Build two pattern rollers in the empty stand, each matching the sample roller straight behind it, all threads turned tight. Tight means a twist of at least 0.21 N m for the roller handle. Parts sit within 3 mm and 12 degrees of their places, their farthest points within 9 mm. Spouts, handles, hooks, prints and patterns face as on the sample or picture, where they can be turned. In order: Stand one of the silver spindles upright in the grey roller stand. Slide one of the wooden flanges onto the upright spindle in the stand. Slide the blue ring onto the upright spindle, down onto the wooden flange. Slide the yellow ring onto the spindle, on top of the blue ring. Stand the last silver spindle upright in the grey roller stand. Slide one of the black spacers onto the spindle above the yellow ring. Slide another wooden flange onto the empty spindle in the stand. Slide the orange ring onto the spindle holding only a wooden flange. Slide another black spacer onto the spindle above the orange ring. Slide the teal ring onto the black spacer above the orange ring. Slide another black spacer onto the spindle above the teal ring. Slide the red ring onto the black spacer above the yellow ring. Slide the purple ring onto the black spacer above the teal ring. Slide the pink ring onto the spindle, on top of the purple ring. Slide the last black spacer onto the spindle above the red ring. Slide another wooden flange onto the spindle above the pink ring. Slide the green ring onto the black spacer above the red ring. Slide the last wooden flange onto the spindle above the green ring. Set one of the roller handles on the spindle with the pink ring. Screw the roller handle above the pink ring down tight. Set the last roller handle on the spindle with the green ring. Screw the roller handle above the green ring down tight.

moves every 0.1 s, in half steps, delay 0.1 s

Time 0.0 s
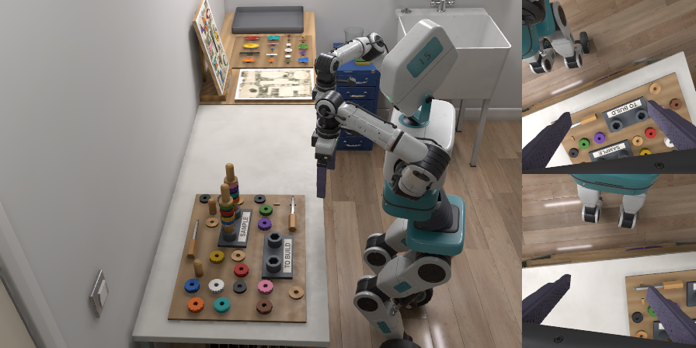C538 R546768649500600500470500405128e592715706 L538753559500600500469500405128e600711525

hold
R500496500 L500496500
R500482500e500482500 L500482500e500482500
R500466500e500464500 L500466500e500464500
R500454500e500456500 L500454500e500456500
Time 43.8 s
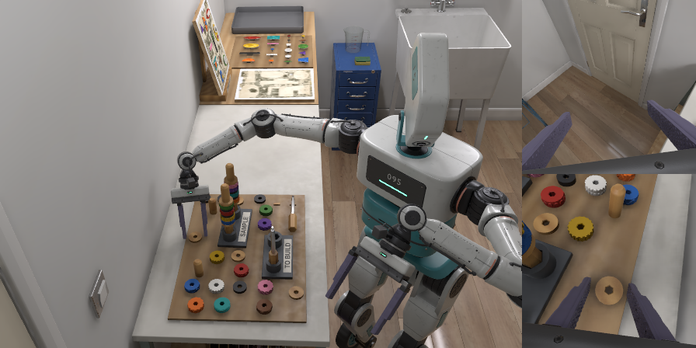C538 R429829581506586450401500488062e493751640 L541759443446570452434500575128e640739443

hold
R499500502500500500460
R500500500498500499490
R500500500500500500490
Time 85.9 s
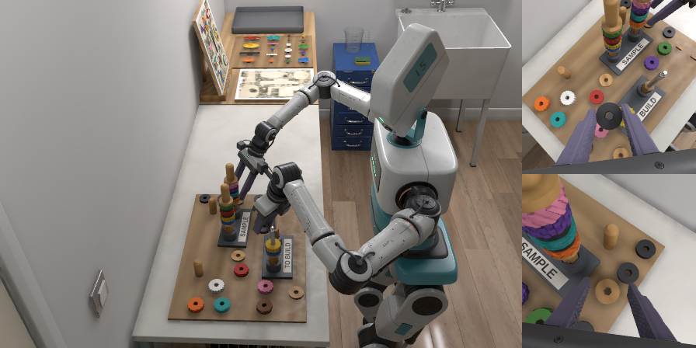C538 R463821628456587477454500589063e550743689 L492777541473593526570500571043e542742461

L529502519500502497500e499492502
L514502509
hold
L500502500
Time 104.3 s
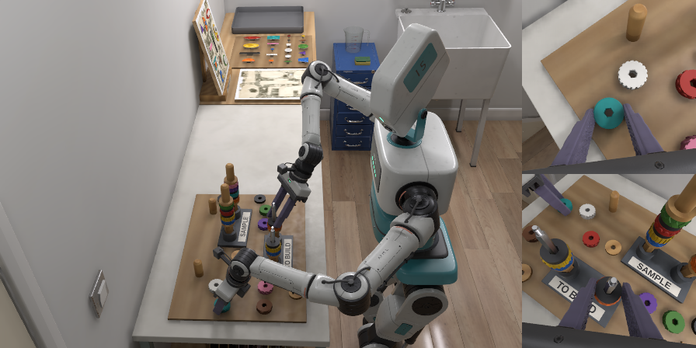C538 R497802570454587480461500592044e538714651 L456829507469593520554500584049e544760459

hold
R504498501 L500496500
R512494505 L500484500
R522484511 L505464509
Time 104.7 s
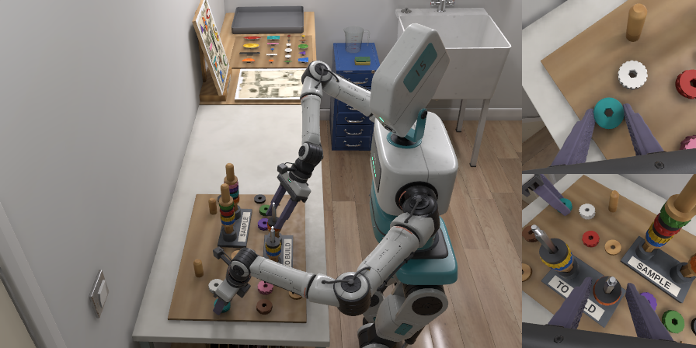C538 R498802570454587480461500592058e538713652 L456829507469593520554500584049e544760459

R537476521501498498500 L517448527
R529478540501494498500 L530438546
R504492564501486496500 L541434560
R480508583502482494500e532518589 L547434568
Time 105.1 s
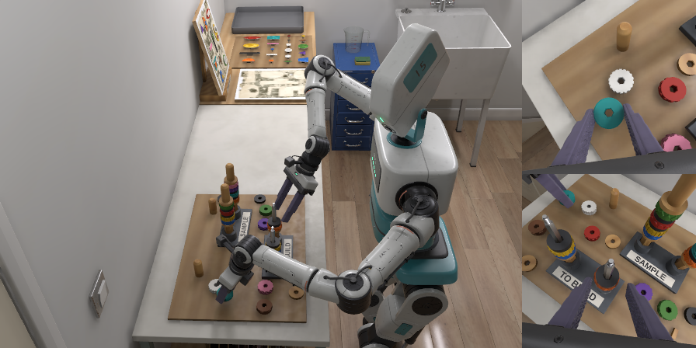C538 R503798577455587479458500591058e543711663 L461817514468593520554500584049e544756458

R471520591502478494500e535528586 L549434572
R471530588502478494500 L547434571
R469538586504478495500 L547434571501498498500
R469544586504476495500 L549434572
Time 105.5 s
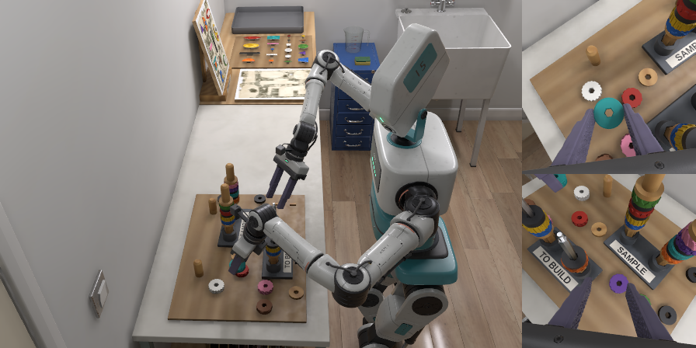C538 R497803596463589474444501583058e550719681 L471802530468593520554501584049e541750461

R472546583505476494500 L549432572
R472548583507478495500 L547434571
R471548585505478497500 L547436571
R473544579504478498500e516530524 L551442576
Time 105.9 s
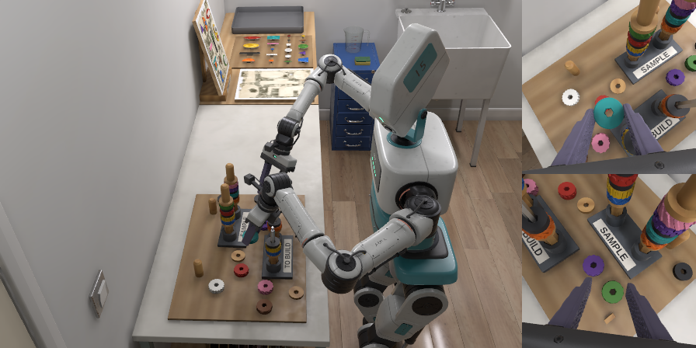C538 R491812612470591472432501573058e554727689 L481790544468593520553500585049e536746466

R476538569504482498500e510524516 L554452582e469460555
R482528550504486498500 L554466579
R489518532503490500500 L547480571
R493508518503494500500 L539490556501500498500
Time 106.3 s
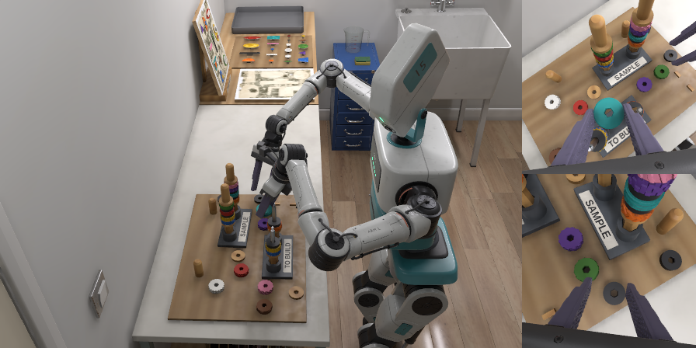C538 R486821628477592470422501563058e556734694 L493778563468593519553500585049e529737481

L526496537
R499500502 L515500520500500500500
hold
L502500501
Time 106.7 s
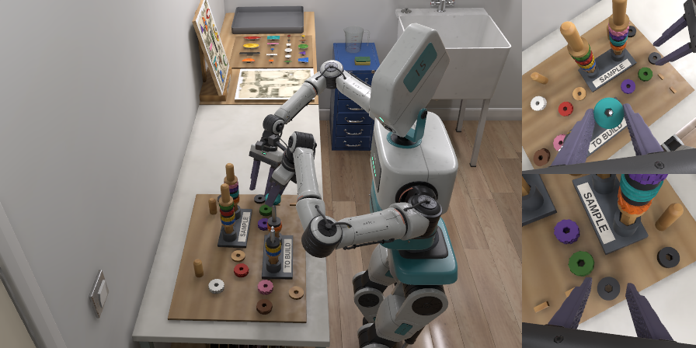C538 R485821629477593470421500561058e556735694 L498778570469593519553500585049e527735485

hold
hold
R498508499 L500508500
R498516499 L500518500
R500526500 L498526499
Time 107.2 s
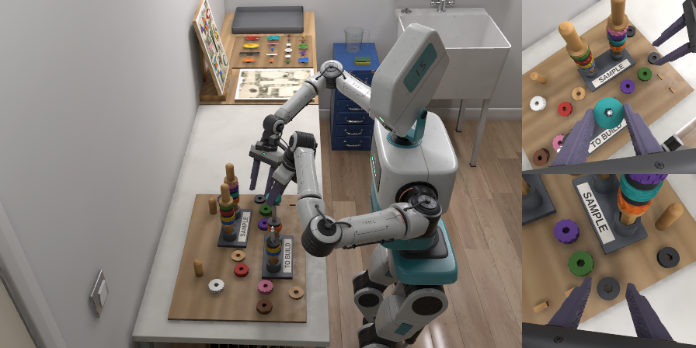C538 R485822629477593471421500561058e556735693 L498778570468593519553500585049e527736485

R500532500 L498528499
R500528500 L499530502
R498518499500500500460 L500534500
R500510500500500500460 L500544500
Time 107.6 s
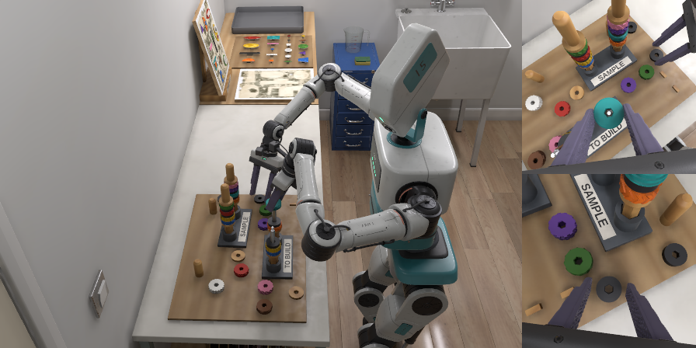C538 R485828629477593470421500561058e555737693 L498784570469593519553500585049e526739484

R500504500499500502460 L500554500
R500502500 L500552500
R500502500500500500490 L500546500
R500502500501500498490 L500532500
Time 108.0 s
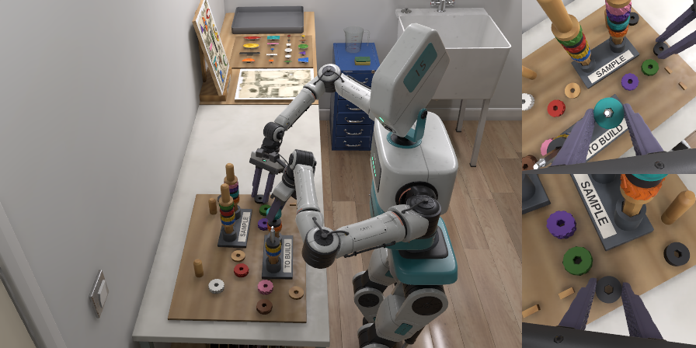C538 R485829629477593470421500561043e555738693 L498795570469593519553500585049e526744483

R500502500500500500490 L500522500
hold
hold
L500500500
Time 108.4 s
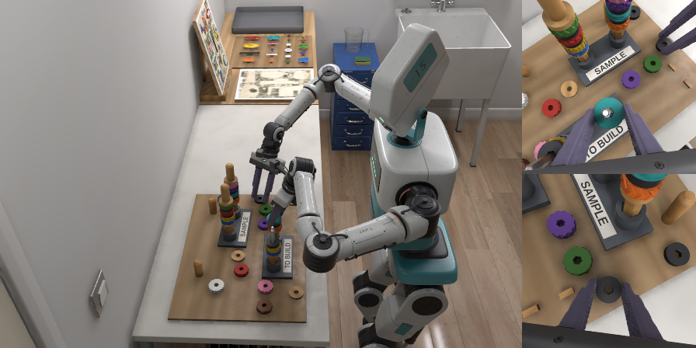C538 R485829629477593470421500561043e555738693 L498800570468593519553500585049e526747483

hold
hold
hold
L500500500500500500514
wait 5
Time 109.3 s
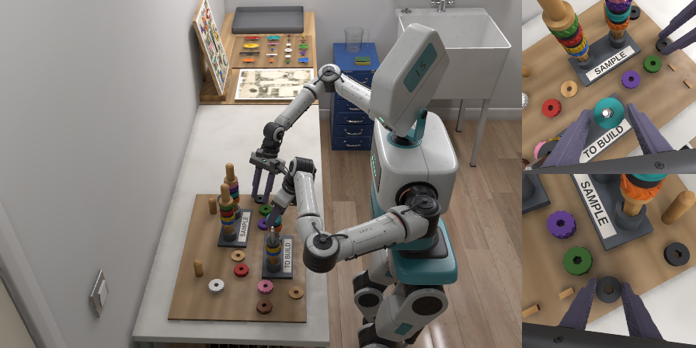C538 R485829629477593470421500561043e555738693 L498800570468593519553500585063e526747483

L500494500
L500486500
R500496500 L496470505500502500500
R500488500 L491450511500508500500
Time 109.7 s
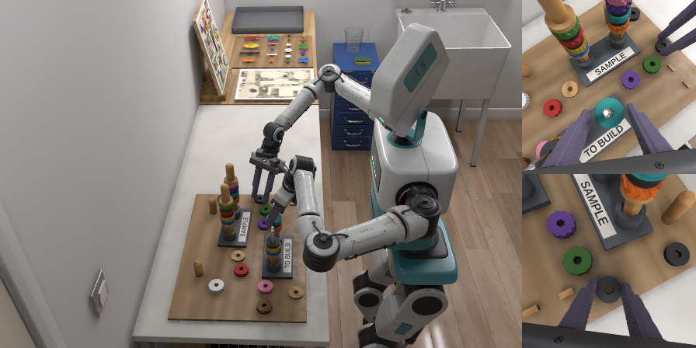C538 R485829629477593470421500561043e555738693 L498798570469593520553500585063e526747483

R499470494 L484430516500514500500
R503454481 L478418523500520500500
R507442464 L471412528500524500500
R511436447e490462481 L468412528500528500500
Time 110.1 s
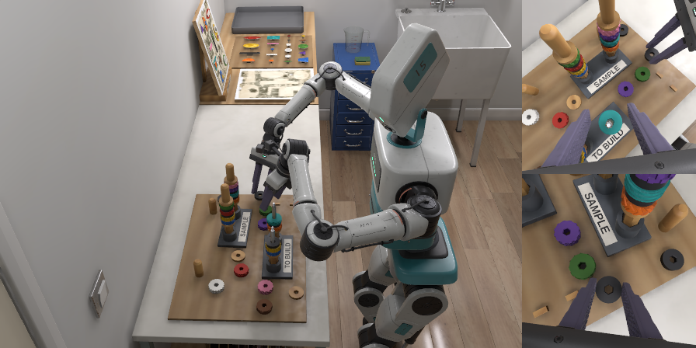C538 R485822626477593470421500561043e555736693 L494782574471593523563500578063e526740486

R514432436e486454473 L467428517500530500500
R515430432 L466458500500532500500
R514430431 L465500479502532501500
R512430432 L468544460502532501500
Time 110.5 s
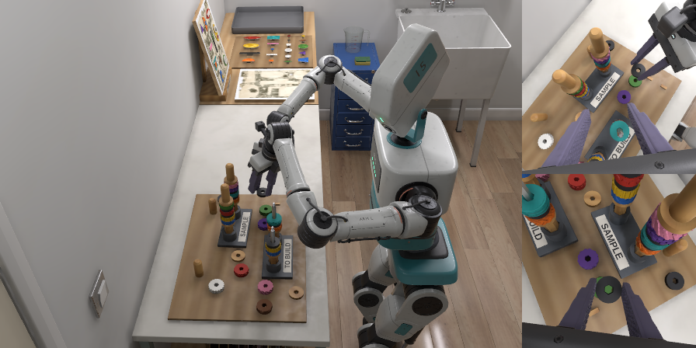C538 R488807613476593470421500561043e553727688 L487769577478593529579500561063e525735491

R512430432 L470570449502530501500
R514430431 L472580446499526502500
R514432431 L477580447499526502500
R515436429 L477580447500526500500
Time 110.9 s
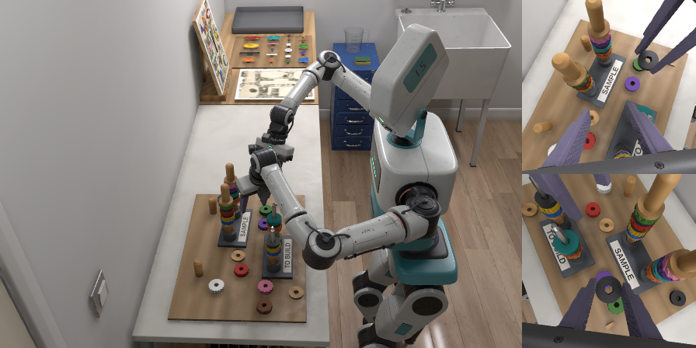C538 R492791597477593470421500561043e550718680 L481784566484593534591500542063e527744483

R514442423e485460446 L475580445500524500500e518536466
R514452418e485462440 L474580447500524500500
R516466419e485470440 L476578448500526500500
R515480429 L477580447500526500500
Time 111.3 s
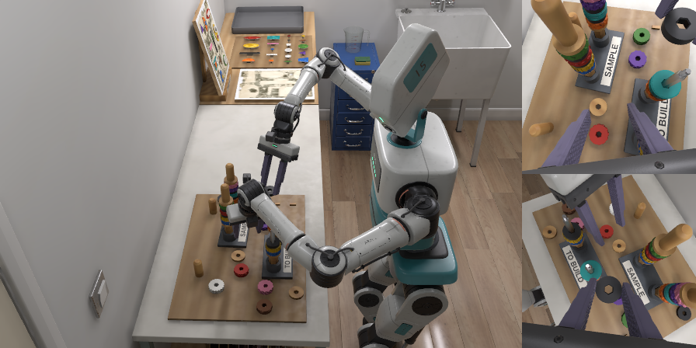C538 R495780580477593470421500561043e546710668 L475802554492593536597499524063e530753475

R511490447 L479574451499524502500
R508496462 L481564458499520502500
R504498480 L484548469499516502500
R501500493 L490530478500510500500
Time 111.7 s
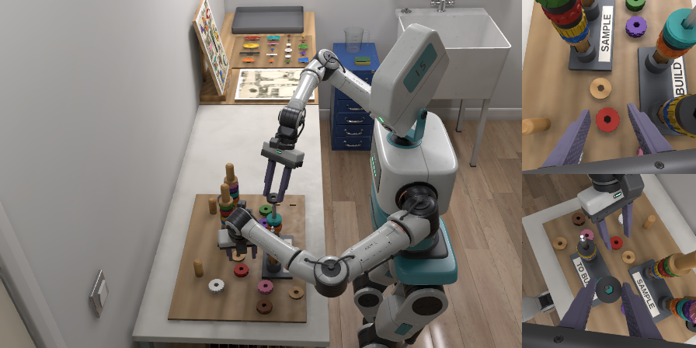C538 R497777570477593470421500561043e544707658 L471817544498593537600500507063e532760474

L495516488500504500500
hold
hold
hold
R500510500 L500508500
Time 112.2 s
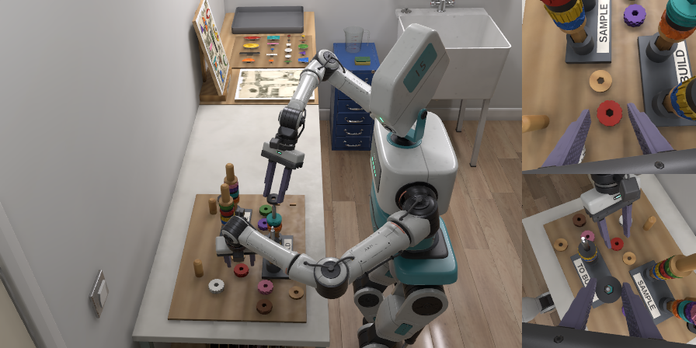C538 R497778569477593470421500561043e544707658 L470820541499593537600500504063e533762474

R500520500 L500518500
R500530500 L500530500
R500534500 L499534502
R500536500 L499530502
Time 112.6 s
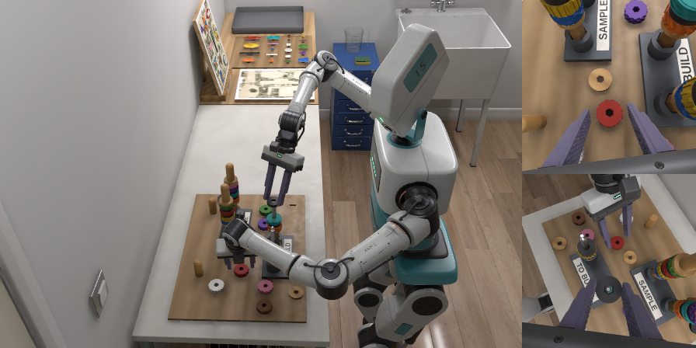C538 R497782569477593470421500561043e542709658 L470825541499593537600500504063e533764474

R500538500 L502522501500502500460
R500544500 L503514500500502500460
R500548500 L500506500500500500460
R500538500
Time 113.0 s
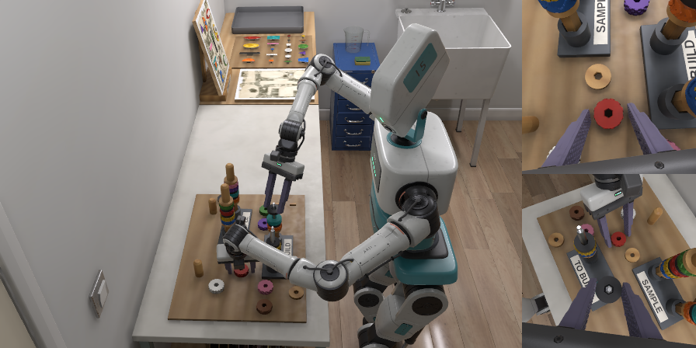C538 R497790569477593470421500561043e541711657 L470829542499593537600500503063e533765474

R500524500
R499512502 L500500500500500500460
L500500500500500500490
L500500500500500500490
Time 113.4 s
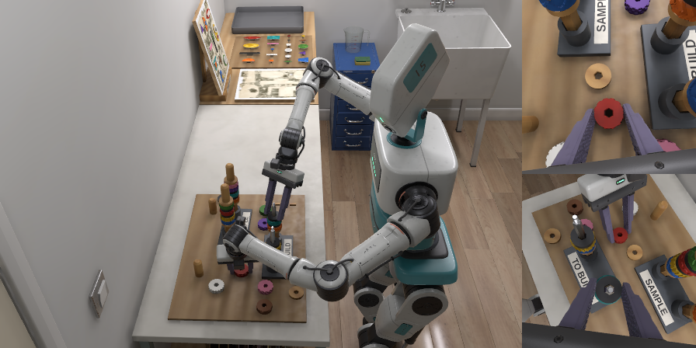C538 R497796569477593470421500561043e539713657 L470829541499593537600500503048e533766475

R500500500 L500500500500500500490
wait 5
R500500500500500500515
hold
hold
hold
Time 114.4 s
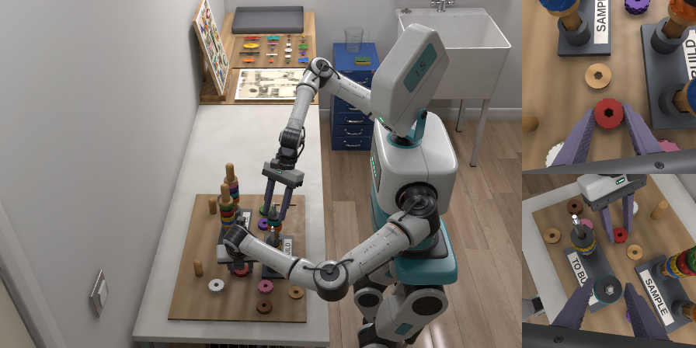C538 R497796569477593470421500561058e539713657 L470829541499593537600500503048e533766475

R502498504 L500494500
R508492509 L500486500
R516486521e517484520 L502466501500502500500
R524480533 L507446501500506500500
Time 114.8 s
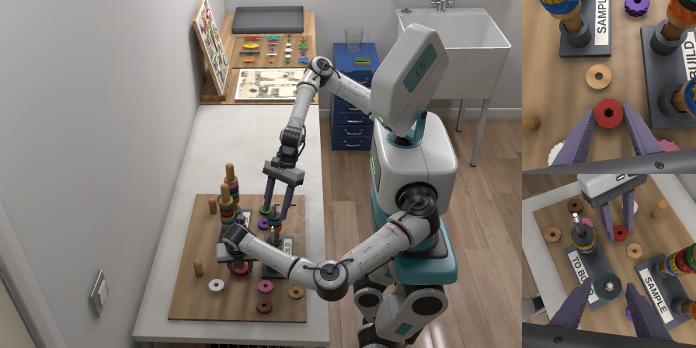C538 R499795571477593470421500561058e540713658 L470827541499593537600500503048e533765474

R517488548 L513426500500512500500
R498512561 L517410501500518500500
R481538570501500498503 L520402501500522500500
R471552572 L520400501498522499500
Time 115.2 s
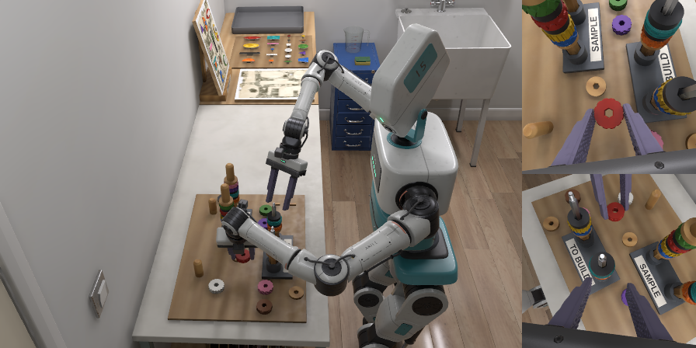C538 R499797584477593470421500561058e545714670 L474807542503593537600500491048e532757474

R467560564500500500505 L522400502498522499500
R466572550 L524402502501522498500
R470576532e486534504 L534408503501524498500
R475568511 L551420501498528499500
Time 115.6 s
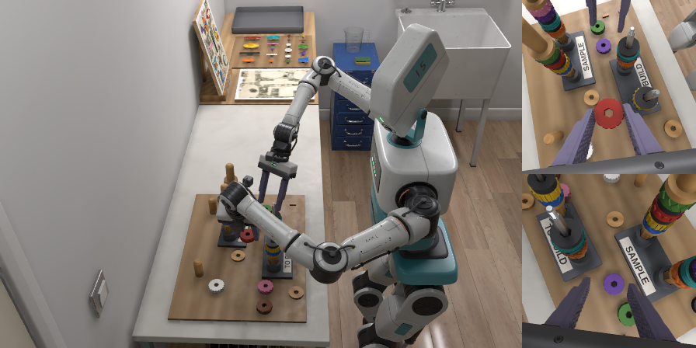C538 R493810595477593470421501561063e545721676 L478788542509593536597500476048e530750475

R484552497 L566442503498526499500
R491536495 L571470502500522500500
R494518495 L561490502501518498500
R497506497 L541500501500510497500
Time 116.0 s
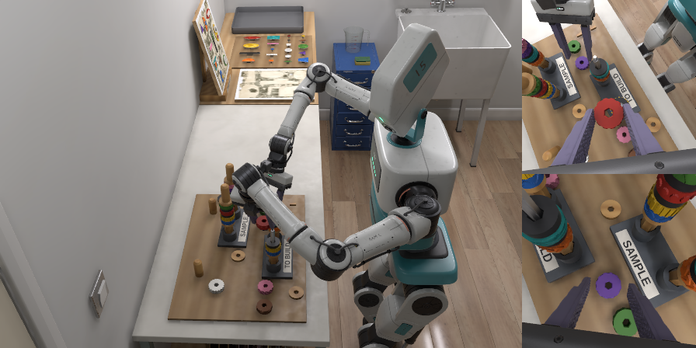C538 R490820595477593470421500561063e541727674 L492777543515593533591500459048e532745473

L523502501500504497500
L510502501
hold
hold
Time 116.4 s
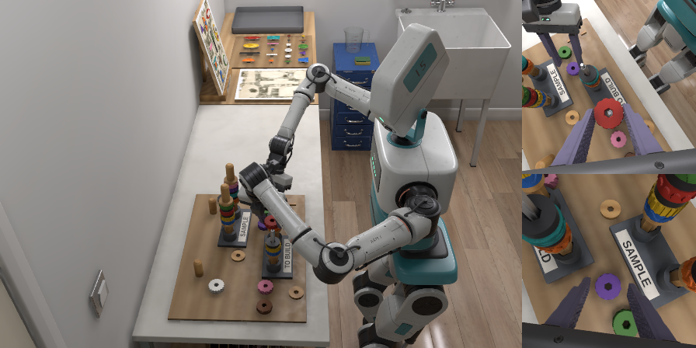C538 R490820595477593470421500561063e541727673 L497778543517593533590499456048e533745471

R500508500 L500510500
R500518500 L500520500
R500530500 L498528499
R500534500 L497532500
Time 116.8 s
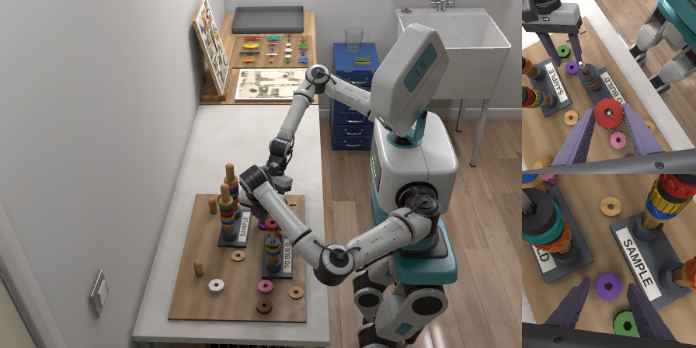C538 R490823595477593470421500561063e541728673 L497781543517593533590499456048e533747471

R501530498 L499536502
R501522498500500500460 L502540501e505510491
R500512500500500500460 L500546500
R500506500500500500460 L500546500
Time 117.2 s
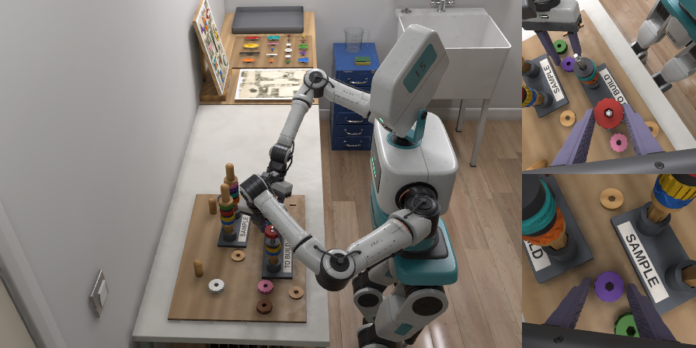C538 R490829595477593470421500561063e539732672 L497789543517593533590499456048e534750469

L500538500
R500500500500500500460 L500524500
R500500500500500500490 L500510500
R500500500500500500490 L500504500
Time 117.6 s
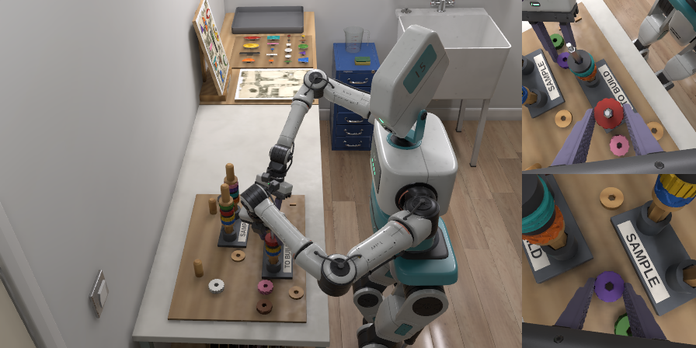C538 R490829595477593470421500561048e539732672 L496796543517593533590499456048e535753468

R500500500500500500490
hold
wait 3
L500500500500502500515
hold
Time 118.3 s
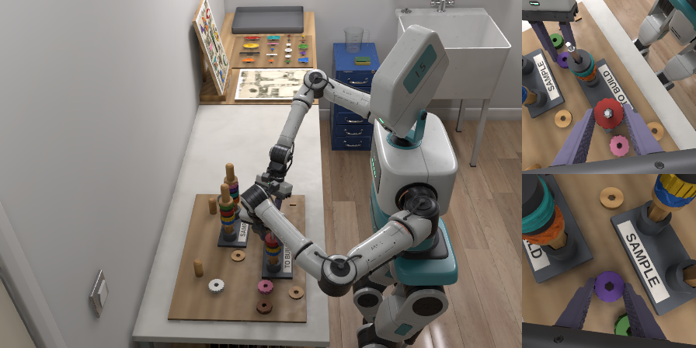C538 R490829595477593470421500561048e539732672 L496796543517593533590499456048e535753468

L500500500500500500500
hold
R500496500e498490496 L500496500
R500486500 L500486500
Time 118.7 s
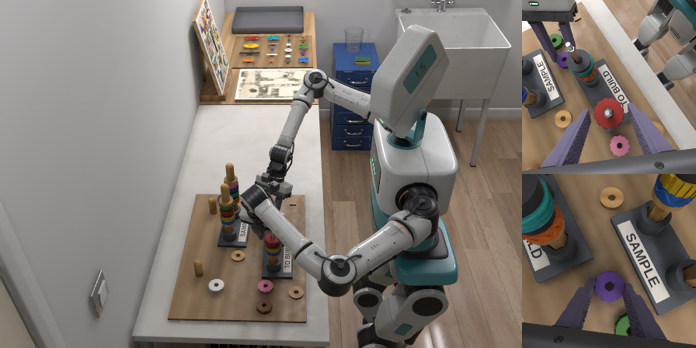C538 R490829595477593470421500561048e539732672 L496796543517593533590499456063e535753468

R501468498 L498490493
R502448494 L493506481
R503428487 L489530467500502500500
R507414480 L485556456
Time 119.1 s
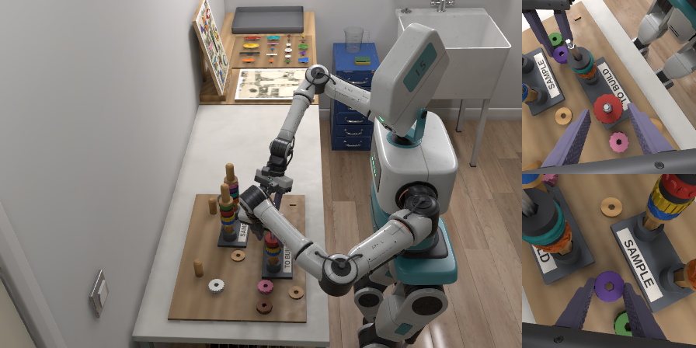C538 R490821594477593470421500561048e540728673 L495796540517593533589499455063e536752468

R509408476 L483572449
R508404475 L481576448502502501500
R508404475e514456486 L483570452
R508404475e516454484 L485560459499502502500
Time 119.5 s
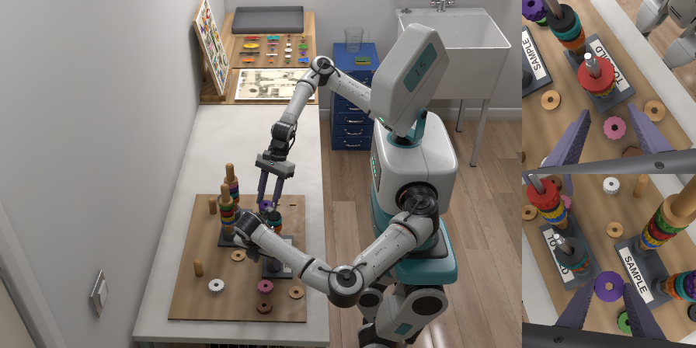C538 R492797588477593470421500561048e544717671 L491813528518592534589500454063e541759463

R511408468500498500500 L489544470
R514416455 L493528481
R518436444 L496516489
R519462440
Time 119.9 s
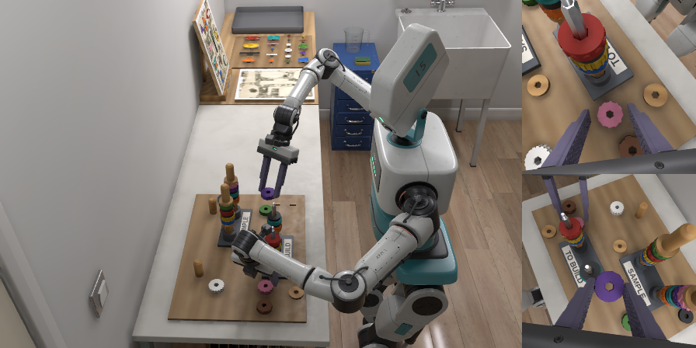C538 R495781580477593470421500561048e546710667 L490820523518593533588500453063e542761462

R517484449
R512498463
R507500480
R501500493498498499500
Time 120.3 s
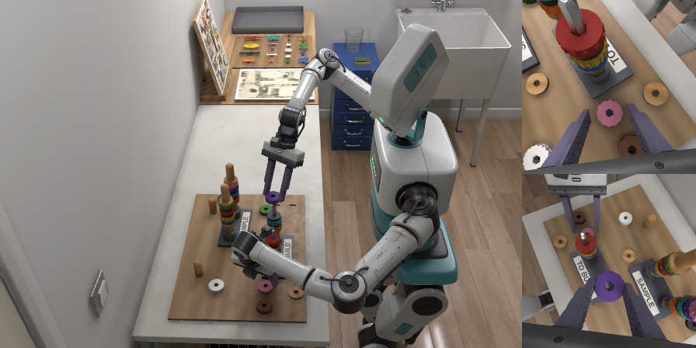C538 R498778571477593470421500561048e544707659 L490820523517593533588500453063e542761462

R500500500
hold
hold
R500508500 L500508500
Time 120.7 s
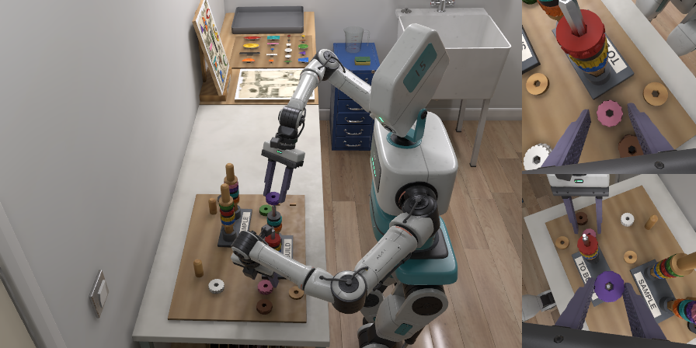C538 R498778570478593470420501560048e544707659 L490820523517593533588500453063e542761462

R500518500 L500520500
R500526500 L500530500
R500532500 L500534500
R500534500 L500530500
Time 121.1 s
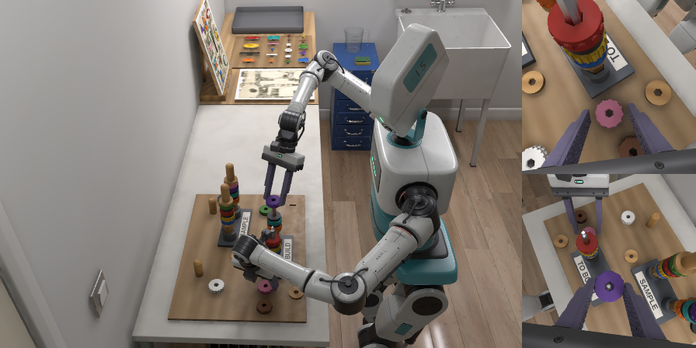C538 R498783570478593470420501560048e543709659 L490826523517593533588500453063e542764462

R500534500e495504496 L500524500500500500460
R500536500 L498512499500500500460
R500538500 L498504499500500500460
R500532500 L499502502
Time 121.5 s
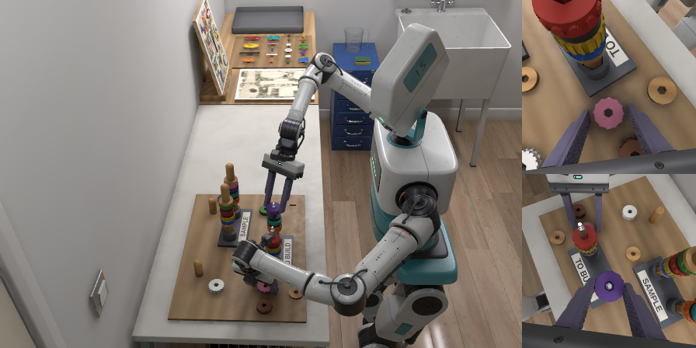C538 R498790570478593470420501560048e542710658 L489829523517593533588500453058e542765462

R500522500 L500502503500500500460
R500510500 L502502501500500500490
L500502500500500500490
L500502500500500500490
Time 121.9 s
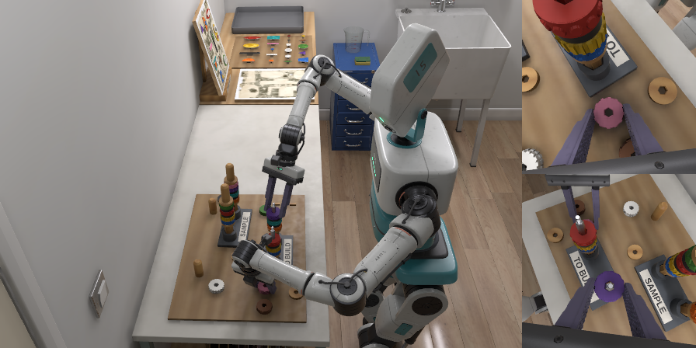C538 R498794570478593470420501560048e541712658 L489829523518593533588500453048e542765462

hold
hold
hold
hold
R500500500500500500515
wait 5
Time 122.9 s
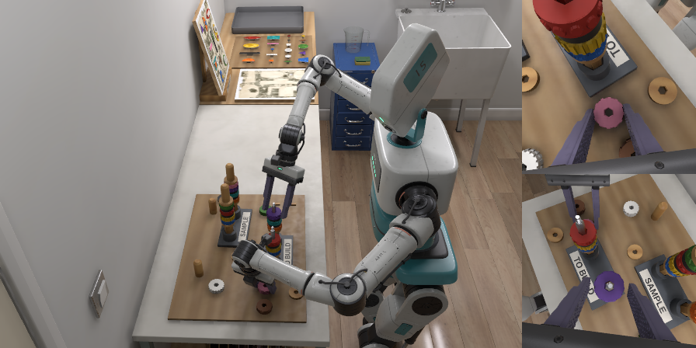C538 R498794570478593470420501560063e541712658 L489829523518593533588500453048e542765462

R503498503 L500496500
R508494509 L500486500
R515486523 L497466503
R522478536 L492444509
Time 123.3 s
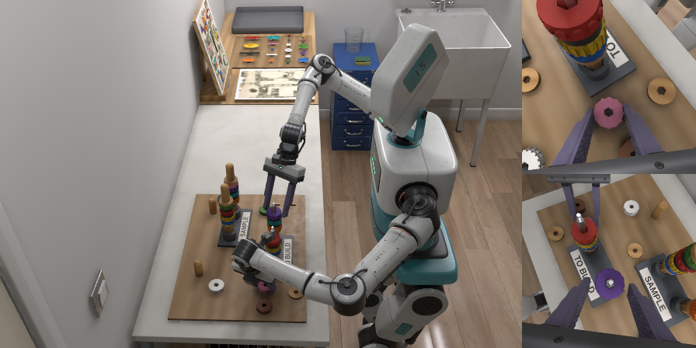C538 R500792573478593470420501560063e542711661 L489826523517593533588500453048e542764462

R514486551 L486426517
R496508567 L479414525
R477526580500498500500 L476408529
R468534585e519532555 L474406531
